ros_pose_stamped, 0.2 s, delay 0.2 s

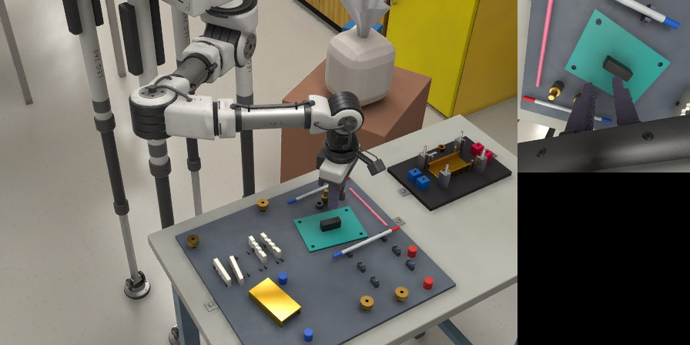R 649 -74 77, 0 0 -100, 34 -94 0, 22. Base. Camera 1258 -885 1038, -54 52 -66, 70 72 0
pose: {position: {x: 0.6490, y: -0.0737, z: 0.0769}, orientation: {x: 0.985, y: 0.172, z: 0.001, w: 0.000}}
gripper: {position: 0.0221}
base: {forward: 0.0000, left: 0.0000, turn_left: 0.000}

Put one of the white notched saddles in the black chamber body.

pose: {position: {x: 0.6243, y: -0.1769, z: 0.0679}, orientation: {x: 1.000, y: 0.022, z: 0.000, w: 0.001}}
